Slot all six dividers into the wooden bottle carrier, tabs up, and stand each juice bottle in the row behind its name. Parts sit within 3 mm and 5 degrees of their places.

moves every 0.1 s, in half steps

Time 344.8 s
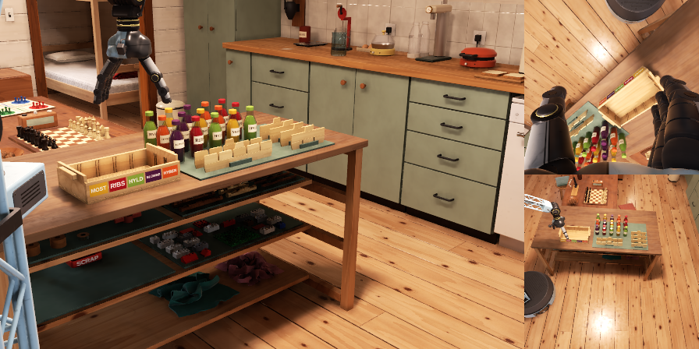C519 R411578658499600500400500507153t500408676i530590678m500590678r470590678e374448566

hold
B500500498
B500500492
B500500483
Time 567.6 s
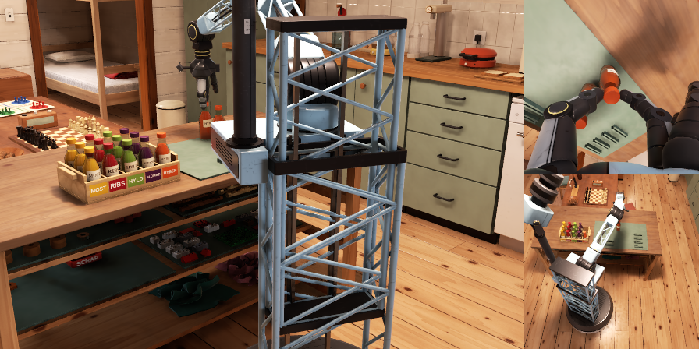C519 R442620836500600507506493600026t500474676i530623658m500523678r470622659e505512742

Rt500505499i500499501m500492498r500500499
Rt500512496i500496503m500482494r500499501
Rt500519493i500494505m500471488r500495504
Rt500519493i500492506r500493505
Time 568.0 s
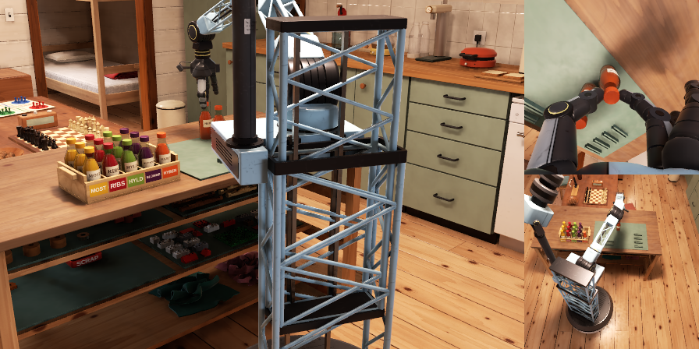C519 R442620835500600507506493600023t500476675i530619661m500521678r470618663e505512742

Rt500518494i500492506m500474489r500492506
Rt500516494i500492506m500476490r500492506
Rt500515495i500492505m500477491r500492505
R500496500t500514495i500492505m500478491r500493504
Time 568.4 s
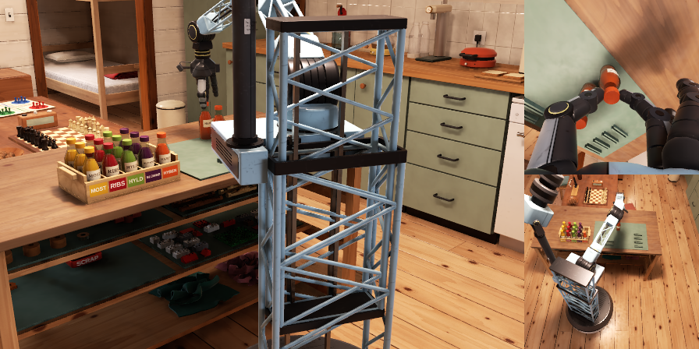C519 R442620835500600507506493600023t500476675i530610668m500521678r470608670e505512742

R500484497i500492505m500479492r500497502e506496500
R497466491t500513495i500493504r500495503
R491448470i500493504m500480492r500494503
R481438443i500493504r500497502
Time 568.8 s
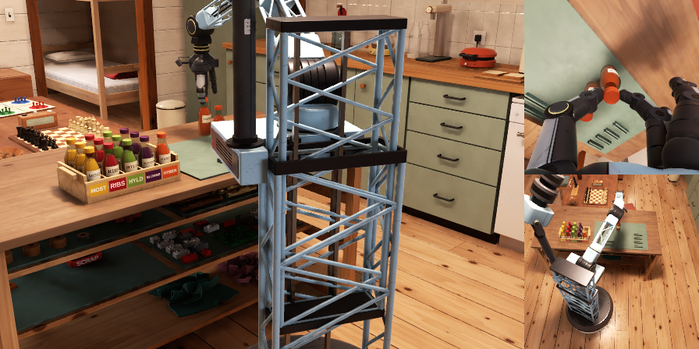C519 R441613832500600507506493600023t500476675i530602672m500522678r470601674e506508740

R472446416t500513496i500494503r500498501
R468460400i500494503r500497501
R466472392m500481493r500499500e502430453
R466472392r500498501
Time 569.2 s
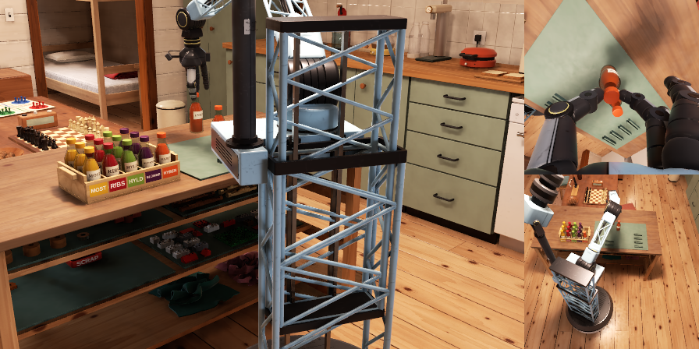C519 R435606811501600508506492599023t500476676i530596676m500522678r470600674e507492730

R466472392t500512496r500497501
R466472392m500482493
R464472390
R466472392t500511496m500483494r500498501e494450450
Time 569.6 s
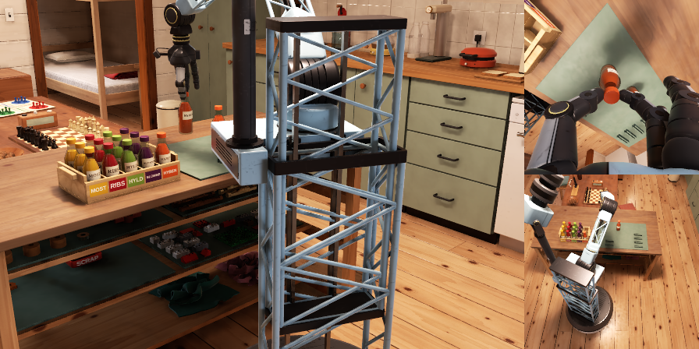C519 R428601789501600508506492599023t500476676i530595676m500522678r470596676e506479718

R466472392
R464472393
R466472392
R466472392
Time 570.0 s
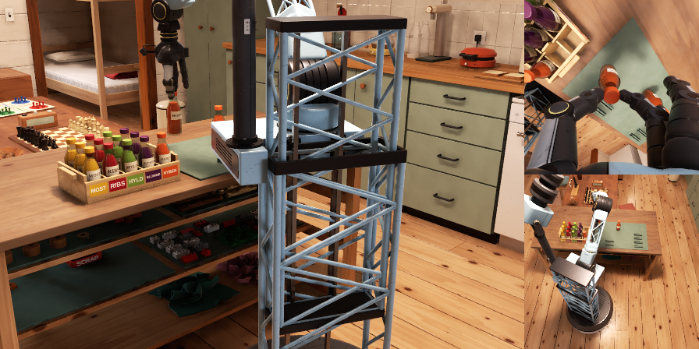C519 R421596769501600508506492599023t500476676i530595676m500522678r470595676e504469707

R466472392e491466450
R466472392m500484494
R466474392
R466476395
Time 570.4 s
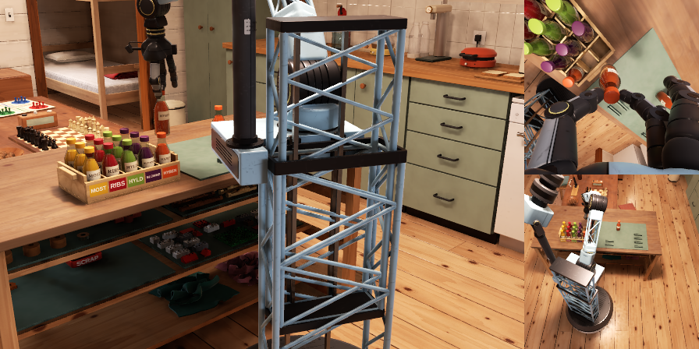C519 R414591747501600508506492599023t500476676i530595676m500522678r470595676e502461696

R468492400
R474512415
R484534446
R492544477e485514517
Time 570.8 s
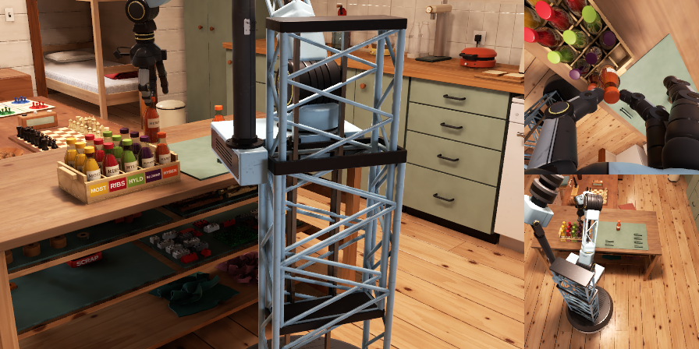C519 R409594729501600508506492599023t500476676i530595676m500522678r470595676e498459689

R500530497e494512520
R501510501
hold
hold
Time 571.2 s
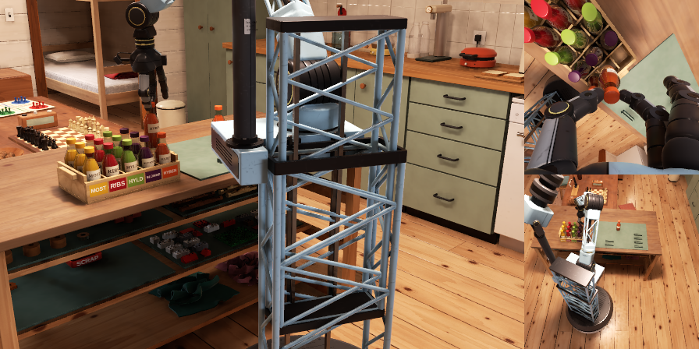C519 R409597729501600507506493600023t500476676i530595676m500522678r470595676e496460692

R499508501
R499520501
R499536499
R500546500
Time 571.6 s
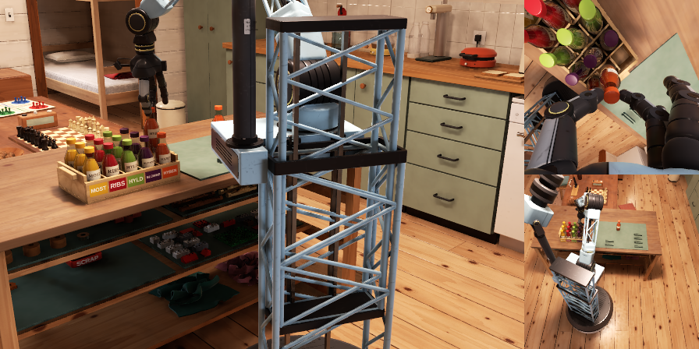C519 R409603729501600507506493600023t500476676i530595676m500522678r470595676e495462694

R500552500
R500554500
R500548500
R501542499
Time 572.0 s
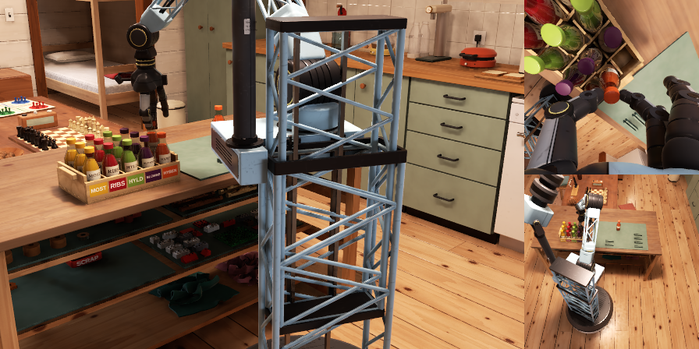C519 R408614730501600507506493600023t500476676i530595676m500522678r470595676e490467698

R501530499
R501522499
R500512500
R500508500
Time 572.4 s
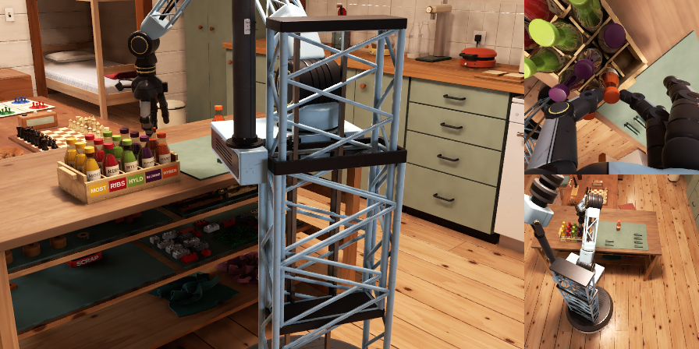C519 R409619729501600507506493600023t500476676i530595676m500522678r470595676e487469699

R500502500
R501500499
hold
hold
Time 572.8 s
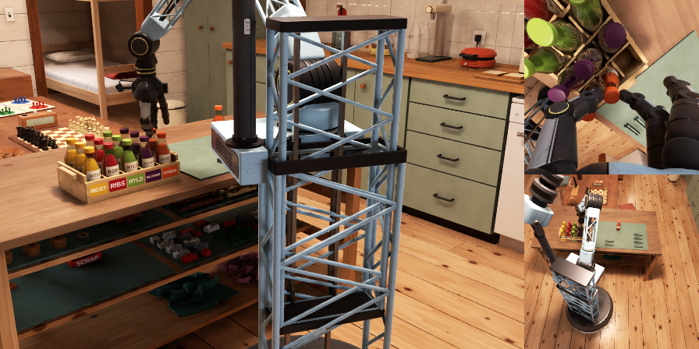C519 R409619729501600507506493600023t500476676i530595676m500522678r470595676e487469699

hold
R500504500t500505498m500491497
R500510500t500501500m500499500
Rt500499500m500501500
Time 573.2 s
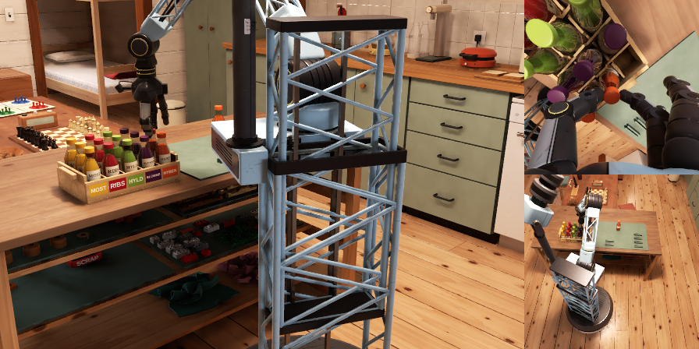C519 R408620729501600507506493600025t500475676i530595676m500523678r470595676e486469700

R501506501
R501504501t500499500m500501500
R501496501t500498500e508502506
R501474501t500495500i500502499m500505500r500502499
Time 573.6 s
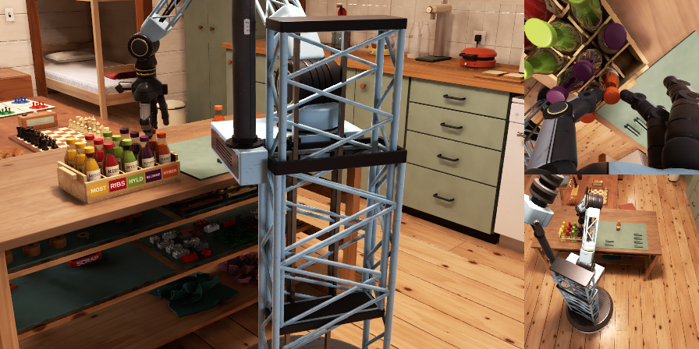C519 R408620729501600507506493600028t500473676i530595676m500524678r470595676e487470700

R505454509t500490500i500514492m500508500r500515492
R520446536t500489500i500520489m500511500r500522487
R538456566t500489500i500518490m500510500r500523485
R553474593t500493500i500514491m500507500
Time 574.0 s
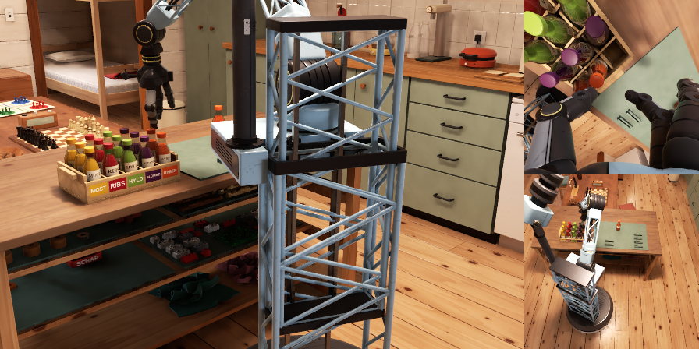C519 R414610739501600507506493600050t500462676i530614665m500535678r470617664e494466699

R557490603i500511491r500510492
R558498605i500509493e544518543
R558500605r500504497
R560500603
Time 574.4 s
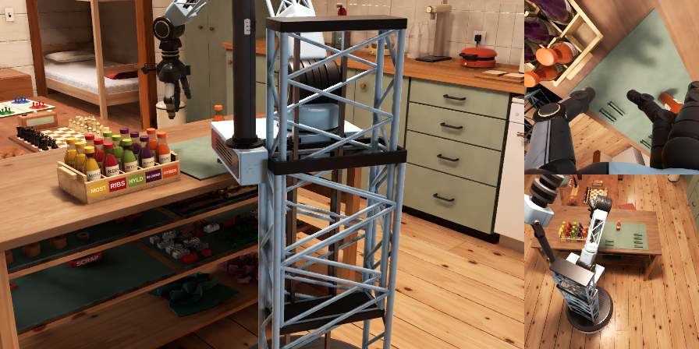C519 R425610760501600507506493600055t500460676i530624657m500538678r470624657e503469707

R557500603i500501499
R558500605
R560500606r500501499
R558498605e537532542
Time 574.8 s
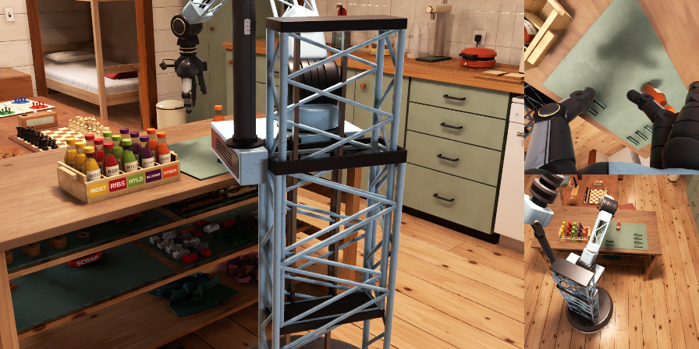C519 R437610782501600506506494600055t500460676i530625657m500538678r470623658e509474715

R557498603
R558500605
R557500603r500502498
R556500602
